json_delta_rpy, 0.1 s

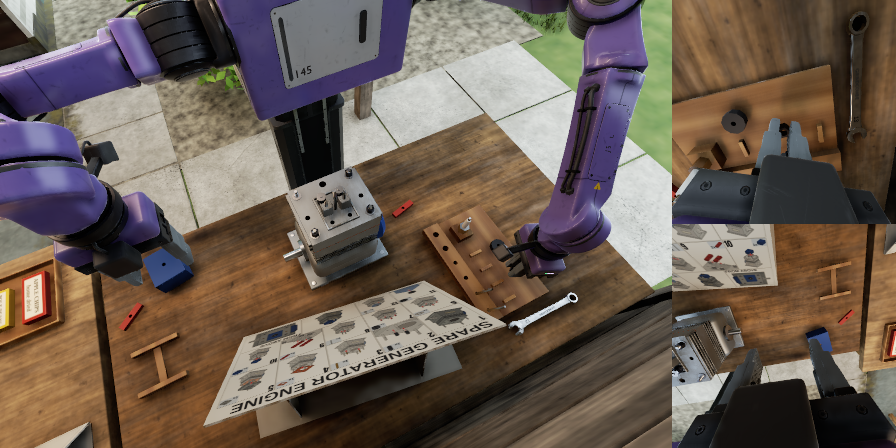R 391 -383 1125, 0 0 -100, -1 -100 0, 60. L 579 215 850, 0 0 -100, 91 -41 0, 12. Base. Camera 643 -215 1539, -43 16 -89, 42 91 -4

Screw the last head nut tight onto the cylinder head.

{"left": {"position": {"x": -17.7, "y": -5.0, "z": 13.6}, "rotation": {"roll": 0.0, "pitch": -0.2, "yaw": -0.9}, "grip": 0.09}}
